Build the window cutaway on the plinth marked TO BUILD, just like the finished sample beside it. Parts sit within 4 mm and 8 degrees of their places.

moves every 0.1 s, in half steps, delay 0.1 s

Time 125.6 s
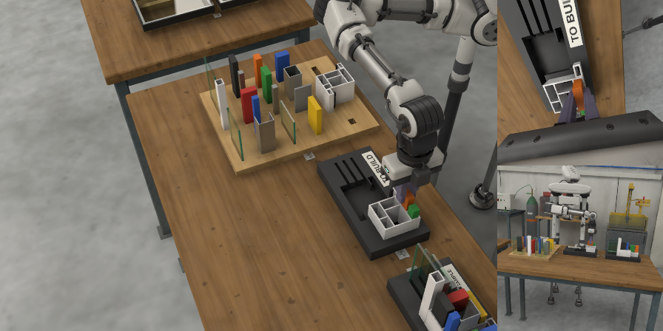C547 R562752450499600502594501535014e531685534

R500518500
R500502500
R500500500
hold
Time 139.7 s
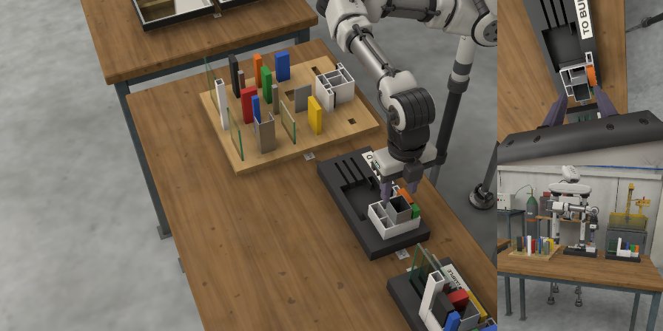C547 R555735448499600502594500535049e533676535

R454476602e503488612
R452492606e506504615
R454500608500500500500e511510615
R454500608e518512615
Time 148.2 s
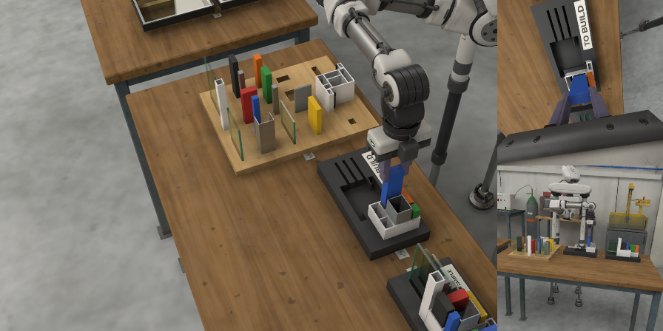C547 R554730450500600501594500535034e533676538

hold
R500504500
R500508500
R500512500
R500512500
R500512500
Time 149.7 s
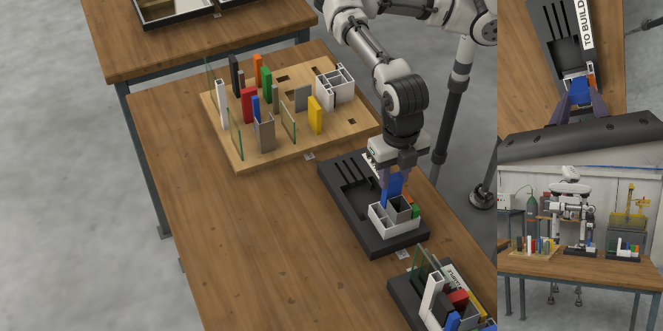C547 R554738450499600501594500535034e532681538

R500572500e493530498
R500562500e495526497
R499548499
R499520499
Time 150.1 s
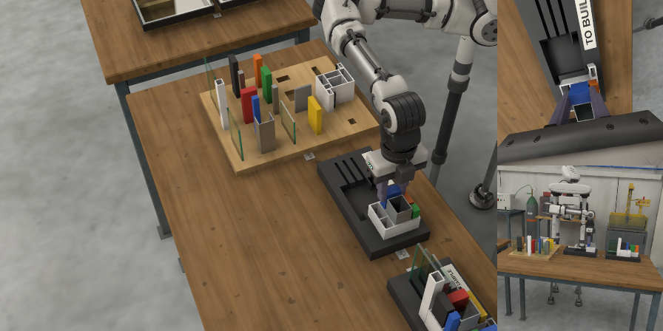C547 R554747450499600501594500535034e531684537

R500502500
R500500500
hold
hold
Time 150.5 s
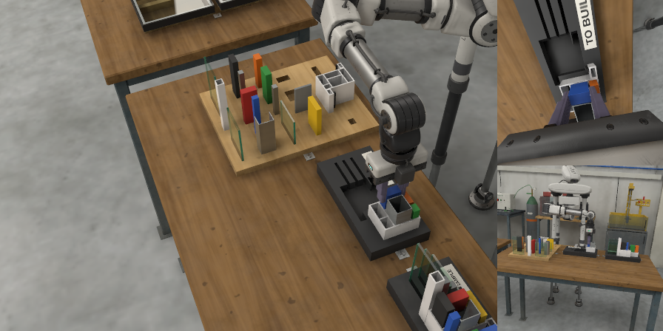C547 R554747450499600501594500535034e531684538

R500500500500500500510
hold
hold
hold
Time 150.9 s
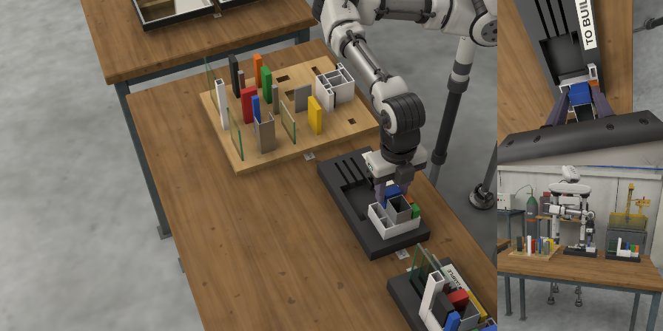C547 R554746450499600501594500535044e531684538

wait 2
R500488500
R499472501500500500487
R494450508
R486436520e507468526
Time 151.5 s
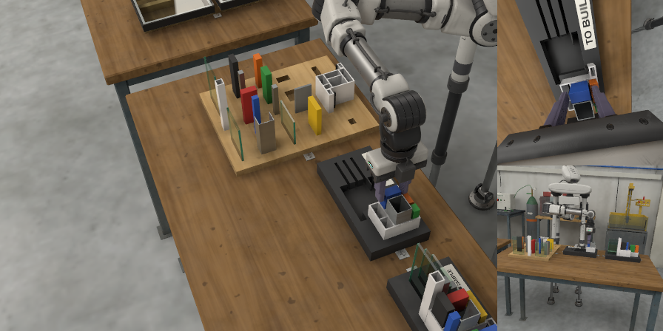C547 R554743451499600501594500535044e531682539

R470440548e508470554
R456454574e508482581
R445474591e508498600
R442488597e512506604
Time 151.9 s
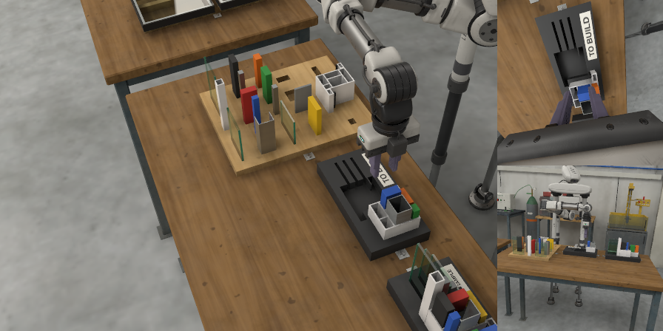C547 R547732461499600501594500535031e533678553

R441496600e516514603
R442498597e522512598
R442498597e527512594
R440498598e531512590
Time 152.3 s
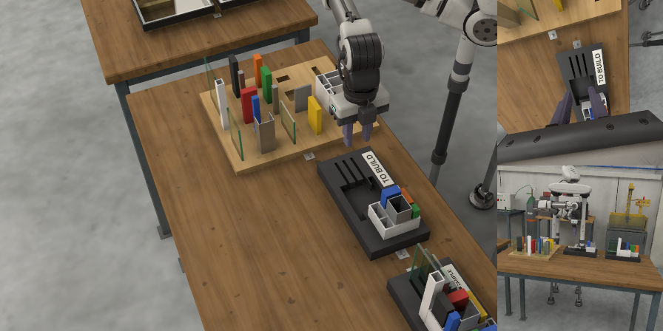C547 R536731481500600501594500535031e537681574

R440496598e534514584
R440496598e538514579
R442496597e538516573
R442496597e538514565
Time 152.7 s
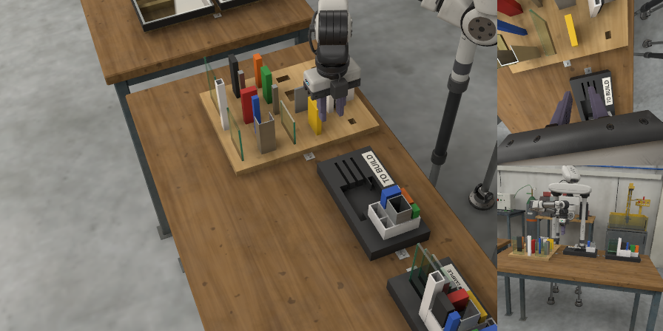C547 R522730503500600501594499535031e545684590

R440498598e538514558
R441498600e539510553
R441498600
R443498598
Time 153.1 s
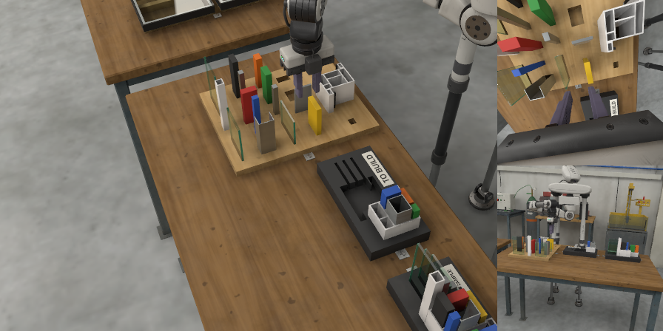C547 R512730520501600501594499535031e552687601

R442498597e530508534
R442496597e528500529
R442496597e532474525
R442498597e527476519
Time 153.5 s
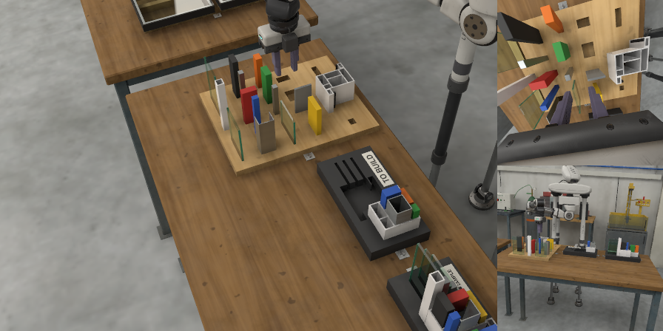C547 R499729542501600501594499535031e559687608

R442504597501500501500e520486514
R445514594
R454530581
R464542561
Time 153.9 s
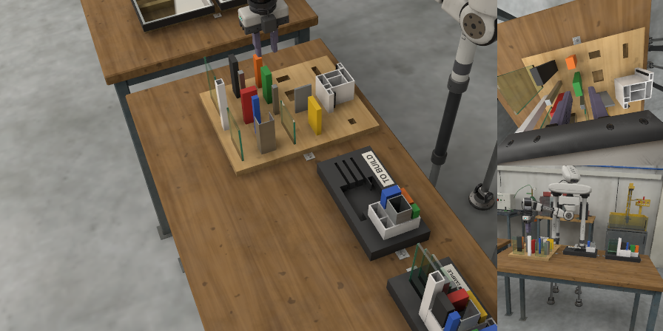C547 R488730559501600501594499535031e562687611

R479542534
R491534514
R499518501
hold
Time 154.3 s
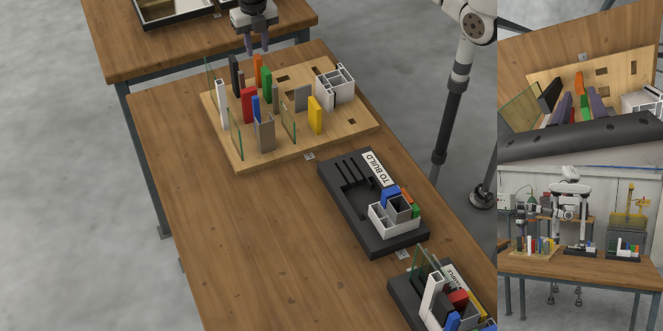C547 R485738565501600501594499535031e562692611

hold
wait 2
R500506500e499494499
R499512499
R500522500
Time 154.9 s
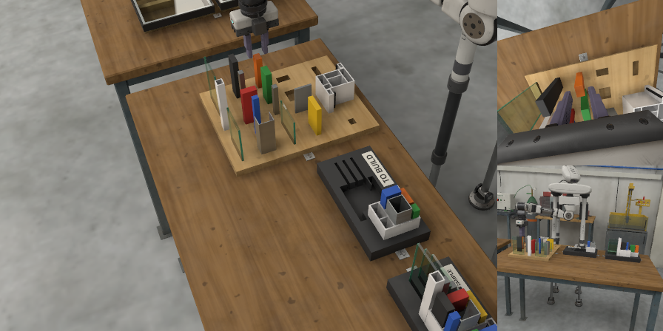C547 R485739565501600501594499535031e562691611

R500526500
R500524500
R500516500
R500508500
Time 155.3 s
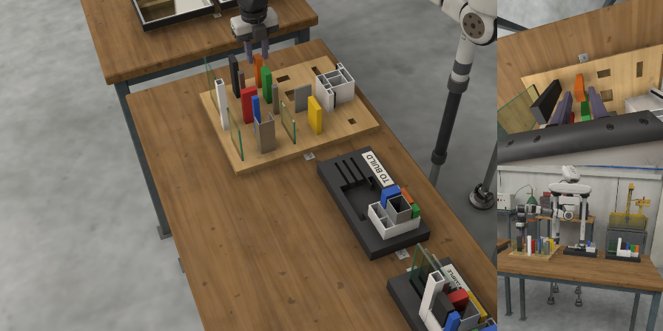C547 R485743565501600501594499535031e562694612

hold
hold
R500500500500500500469
hold
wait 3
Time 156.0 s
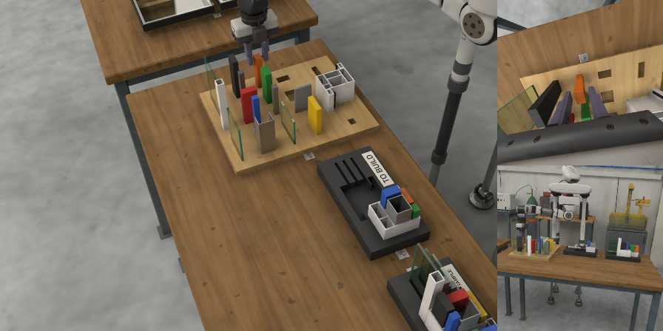C547 R485744565500600501594499535027e562694612

hold
hold
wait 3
R500488500
R500474500
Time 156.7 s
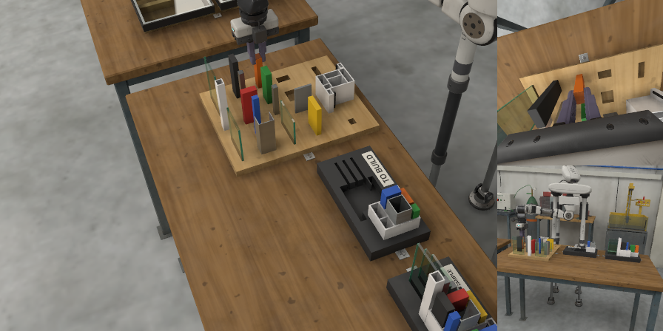C547 R485743565500600501594499535016e562694612

R500448500
R500426500e501456492
R500406500
R502394496
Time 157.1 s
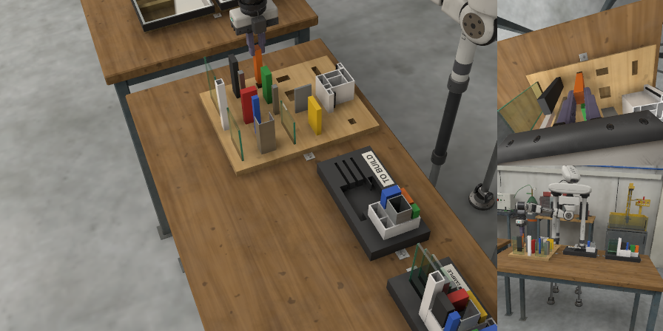C547 R485732566500600501594499535016e562686610

R513400475
R527414449e496450480
R540444422e497458481
R547468408e491472481
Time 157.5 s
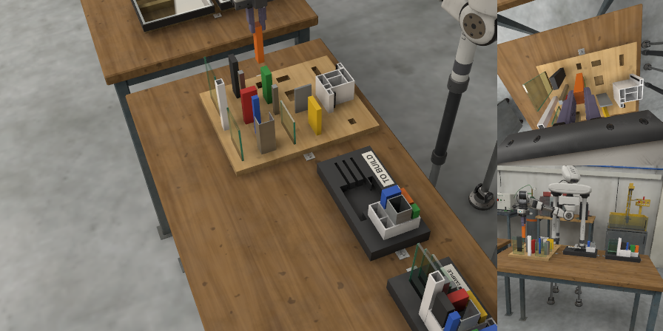C547 R488713559500600501594499535016e561677607

R550490400e486486481
R550496400e482488476
R553498397e479488473
R552498398e477486467
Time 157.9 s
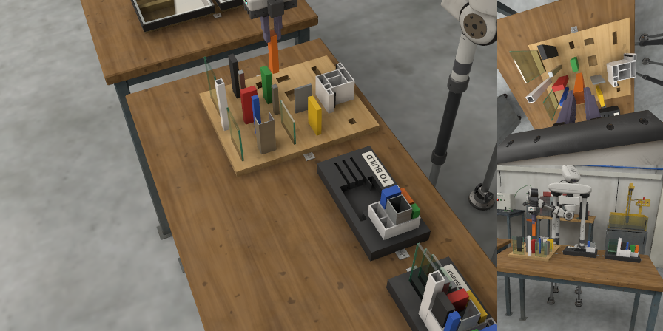C547 R500711536500600502594499535016e558674602

R552498398e475482463
R552500398e473482457
R552498398e472480453
R552498398e469482447
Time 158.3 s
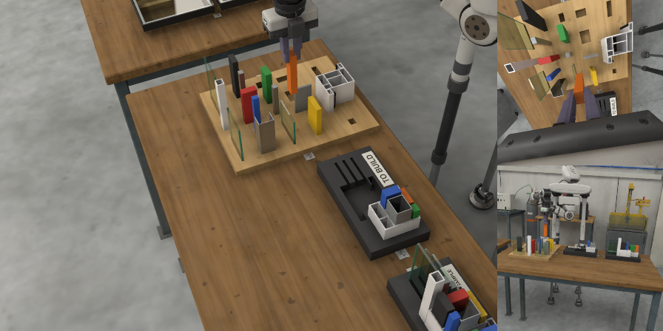C547 R510711516500600502594500535016e552670594

R552498398e468482443
R552500398e468482437
R553500400e471482434
R553500400e464500425
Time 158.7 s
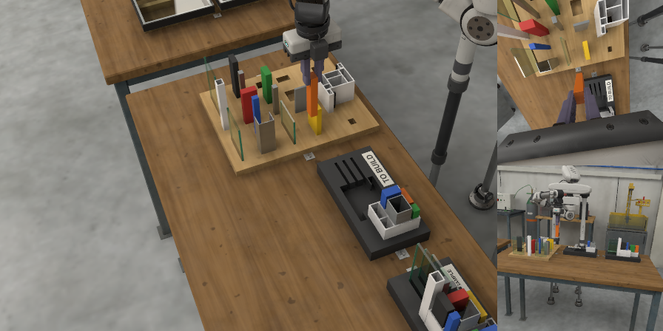C547 R521711496500600502594500535016e546666581

R552498398e458514419
R552498398e464508414
R552498398e476492412
R553498400
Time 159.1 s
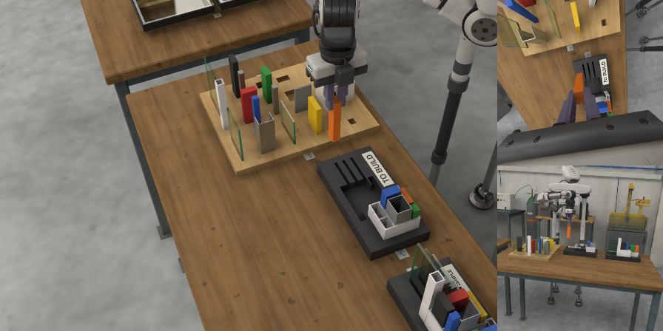C547 R531711475500600502594500535016e539667564

R552500398e476512401
R550502400e479518398
R552502398499500499500e489510397
R551504401e502496402
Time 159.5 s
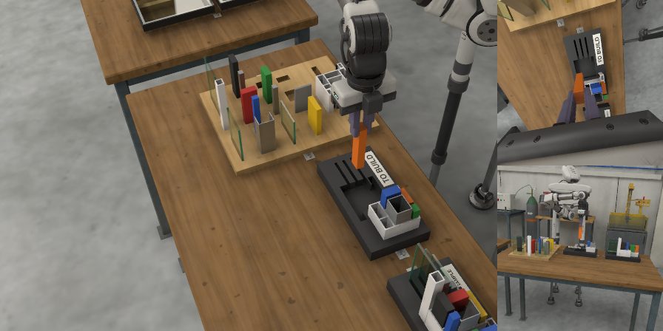C547 R542711455500600501594500535016e536668543

R550524408e504504408
R542544420e503514422
R526560445e498524449
R515564471e493528474
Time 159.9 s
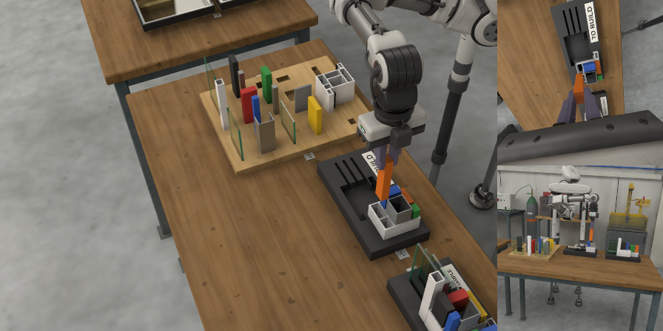C547 R550716440499600501594500535016e536671527

R506556489e492524491
R503538497
R500518500
R499506501
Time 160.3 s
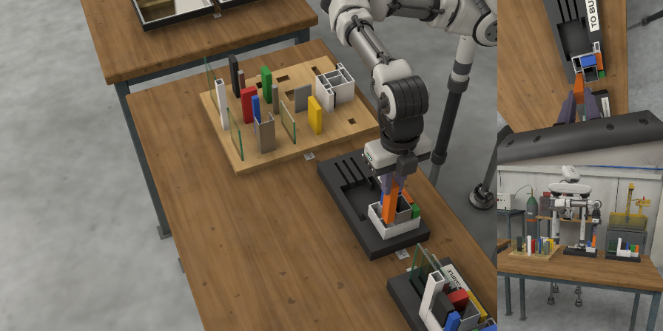C547 R551726438499600501594500535016e535674526

hold
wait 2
R500504500
R500508500
R500512500
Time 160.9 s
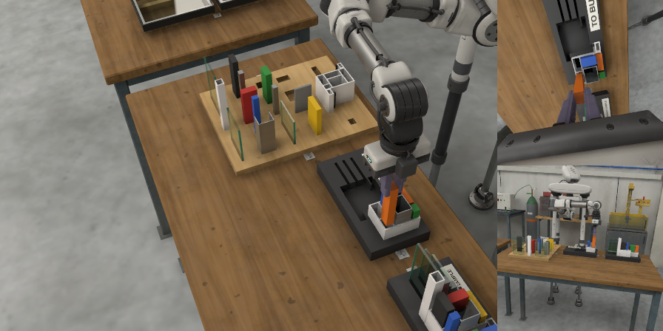C547 R551727438499600501594500535016e535675527

R500512500
R500512500
R500510500
R500506500
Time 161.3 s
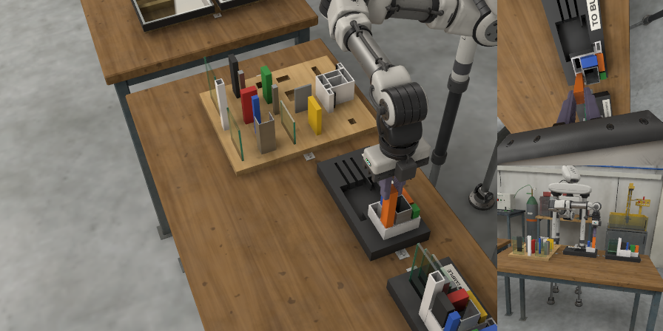C547 R551729438499600501594500535016e535676526

R500504500
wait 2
R500514500
R500526500
R500546500
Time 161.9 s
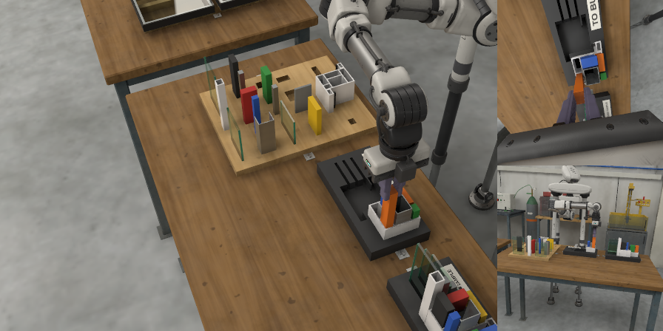C547 R551731438499600500594501535016e534677526

R500564500e493524498
R499572499e493526498
R500570500
R500562500
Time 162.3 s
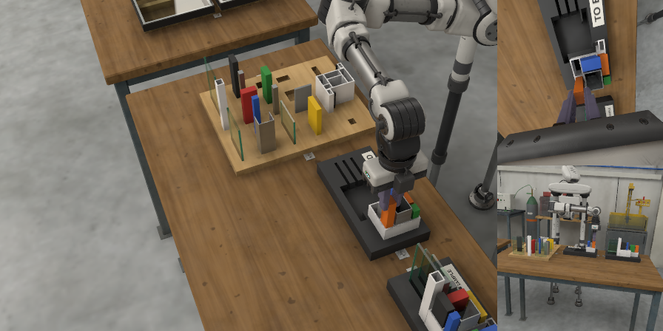C547 R551740438499600501594501535016e533681526

R500548500
R500520500
R500504500
R500500500
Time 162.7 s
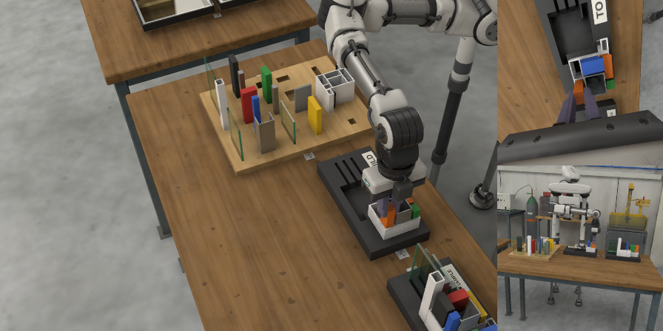C547 R551743438499600500594501535016e533682526

hold
hold
R500500500501500499510
hold
hold
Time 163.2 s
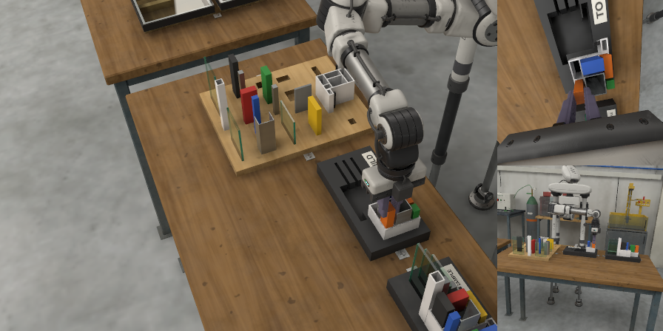C547 R551743437500600501594500535016e533683526

hold
hold
hold
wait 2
R500488500
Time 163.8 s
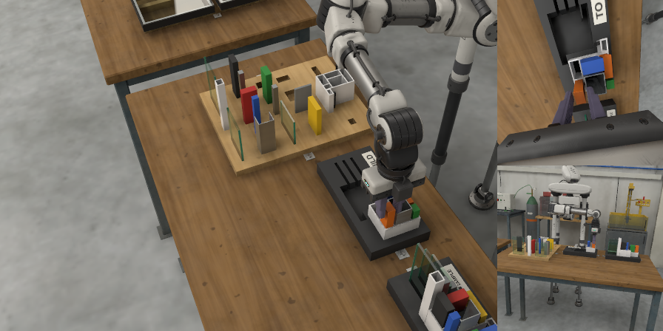C547 R551743438500600501594500535026e533683526

R499472501500500500505e504482504
R494448511e506468513
R487434525
R471438555
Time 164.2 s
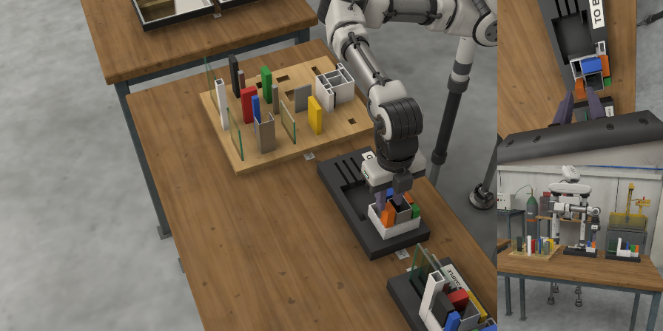C547 R550734440500600501594500535031e534678529

R457458581e498482585
R446478599e498490603
R444492603e500502609
R445500604500500500500e505508608
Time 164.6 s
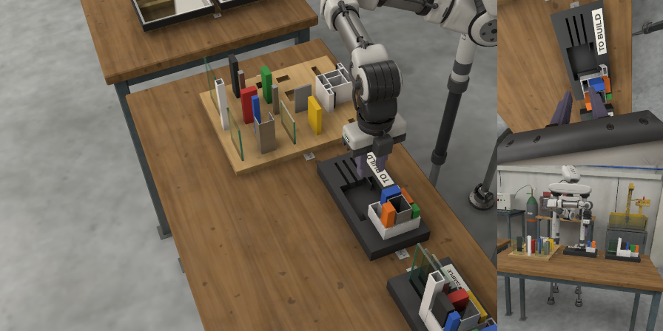C547 R539728460500600501594500535031e533676548

R445502604e510510606
R443500604e516510600
R443500604e521514596
R443500604501500501500e525514592
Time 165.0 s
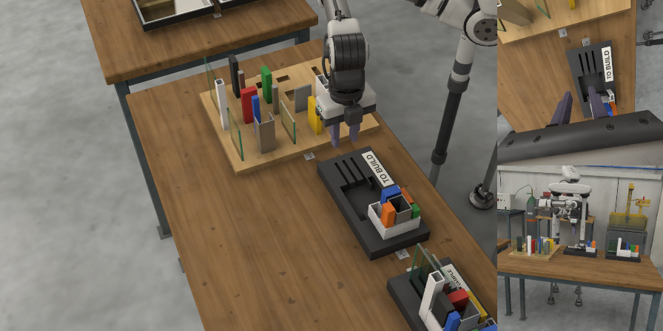C547 R529728479500600501594500535031e536678569

R445500604e530512588
R445500604e533514583
R445502604e536514577
R443502604e537516572
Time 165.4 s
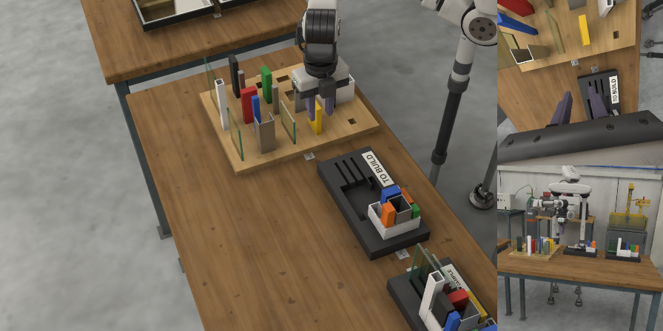C547 R516728502500600501594500535031e543681586

R444500606e538510565
R445500604
R445502604
R444502603e534516547
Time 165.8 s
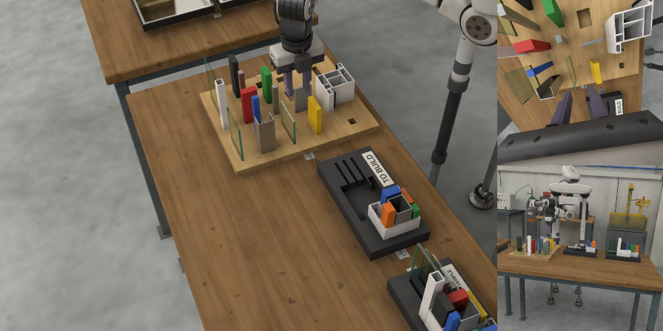C547 R506728521500600501594499535031e550684598

R445502604e533508540
R445504604e532506536
R446512601e525510528
R454528586
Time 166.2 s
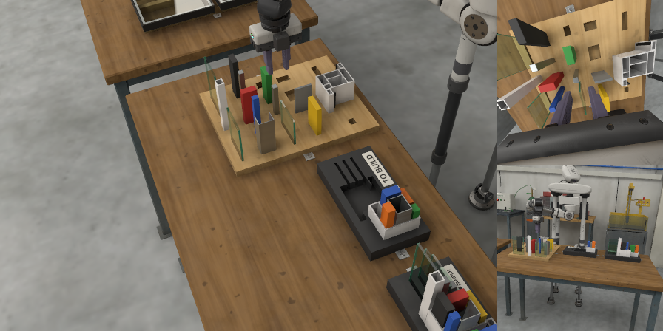C547 R494730544501600501594499535031e557686606

R465542569
R479544540
R490536516
R499520501
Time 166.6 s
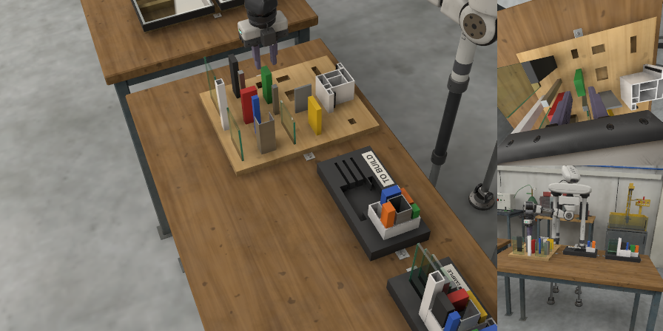C547 R490737551501600501594499535031e558692609

hold
hold
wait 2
R500504500
R500510500
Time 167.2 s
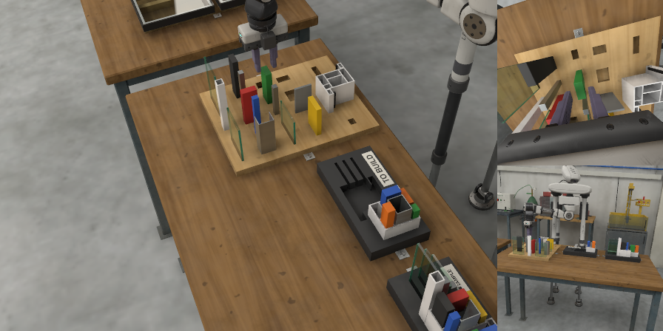C547 R490739551500600501594499535031e558692609

R500518500
R500522500
R500520500
R500514500
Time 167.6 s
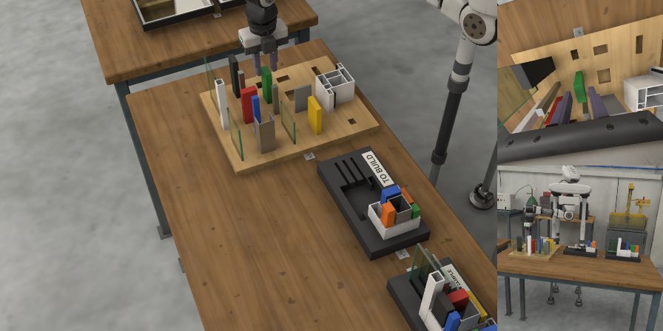C547 R490742551500600501594499535031e558695609

hold
R500502500
hold
R500500500501500499469
Re497492497
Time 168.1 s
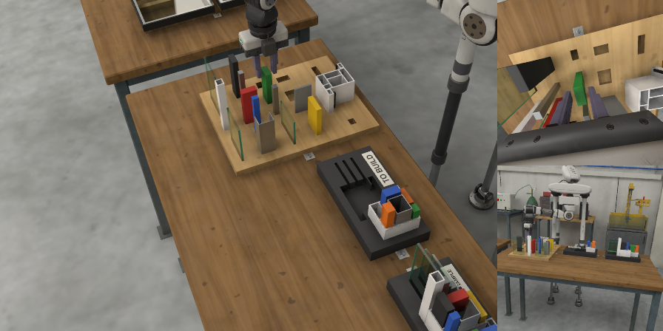C547 R490743551501600502594499535031e558695609

hold
hold
hold
hold
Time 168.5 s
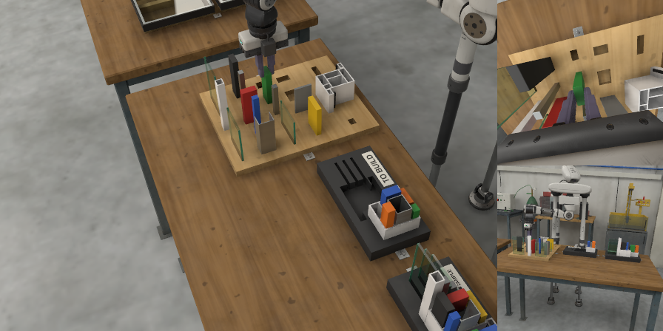C547 R490743551501600502594499535016e558694609

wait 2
R500490500
R500476500
R500450500
R500428500e502460493
R501406499e501450489
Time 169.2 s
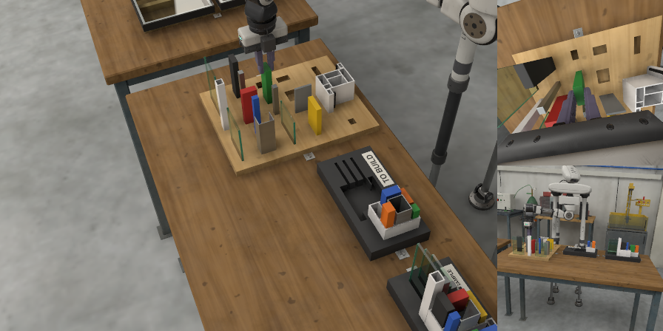C547 R490734551501600502594499535016e558690608

R505396493e501446486
R516402470e496448480
R530420444e492454475
R543450419e487468474
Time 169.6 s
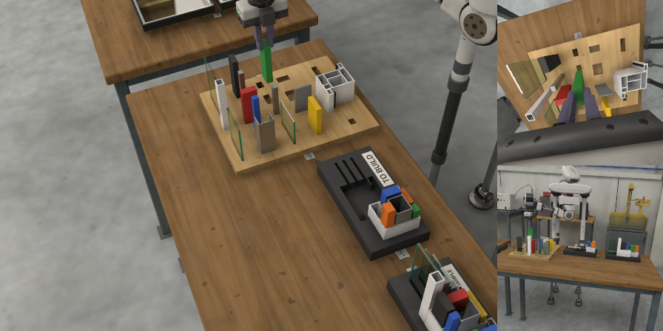C547 R492717547501600502594499535016e557680604

R550474408e483478472
R553490403500500500500e479484470
R554494401e478482466
R553494400e476480460
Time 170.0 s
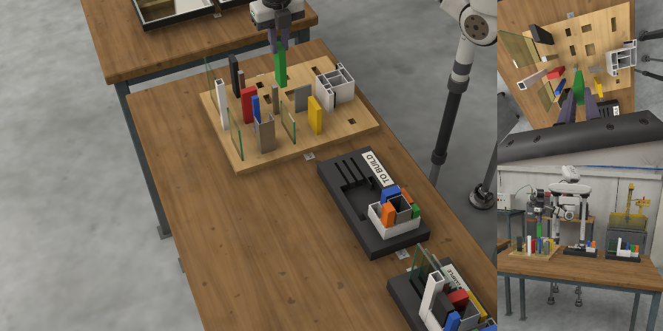C547 R502712529500600502594499535016e553675598

R553496400e473482454
R553496400e472482450
R554496401e471482446
R554494401e471480440
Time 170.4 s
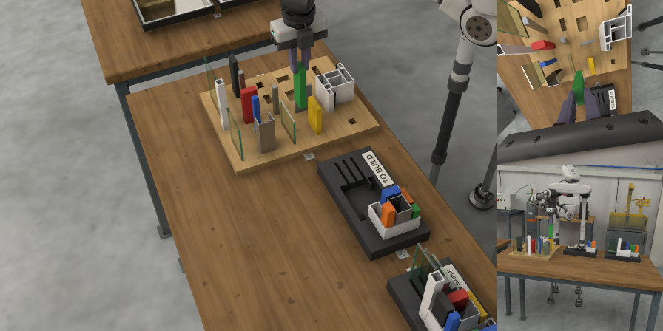C547 R514711506500600502594499535016e548671588

R554496401e471480434
R553496403e475480429
R553496400e476480425
R553496400e478482421
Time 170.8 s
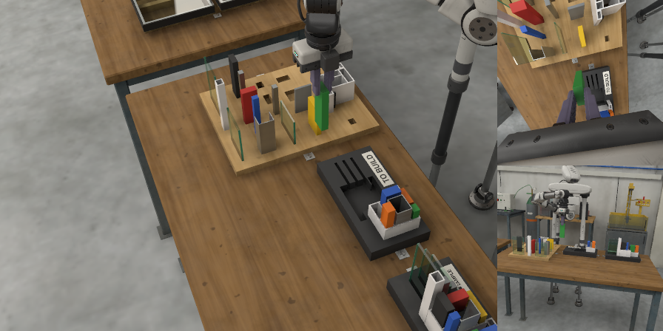C547 R524710489500600502594499535016e542667573

R554496401e473500415
R553496403e470514409
R553496403e478510405
R553500403e489494403
